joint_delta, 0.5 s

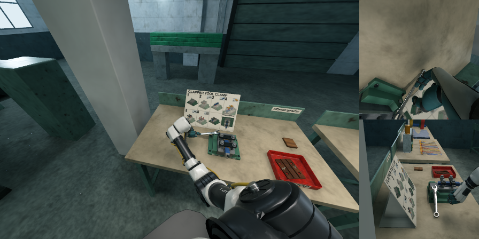R joints 21 11 84 -22 -88 -58, 469 -445 964, -19 -86 -48, 67 24 -70, 22, tips 15 29 124, 24 65 125, 6 65 125, -10 40 66, -21 39 60. Torso joints 456. Base. Camera 63 -49 1568, 65 -41 -65, -53 -85 0

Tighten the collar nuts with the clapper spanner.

R485503463488525198500t500500500i500500500m500500501r500500501l500499500
